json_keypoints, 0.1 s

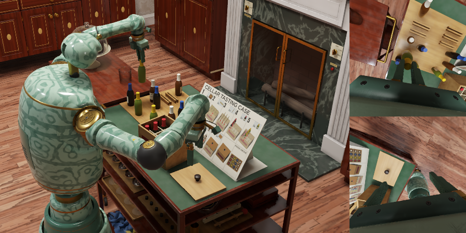R 420 -382 1040, 0 0 -100, -72 -70 0, 110. L 553 468 1058, 12 3 -99, 23 -97 0, 18. Base. Camera -286 -1653 2072, 38 77 -51, 90 -44 0
{"right": {"points": [420.4, -382.3, 1159.7, 466.6, -336.6, 1039.7, 373.3, -427.1, 1039.7]}, "left": {"points": [539.1, 464.3, 1177.0, 557.7, 449.3, 1057.9, 549.1, 486.4, 1057.9]}, "base": [0.0, 0.0, 0.000]}

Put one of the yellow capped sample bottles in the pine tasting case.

{"right": {"points": [420.3, -382.9, 1159.6, 466.5, -337.1, 1039.6, 373.2, -427.6, 1039.6]}, "left": {"points": [533.5, 410.7, 1190.5, 550.1, 404.2, 1071.3, 545.5, 424.0, 1071.4]}}
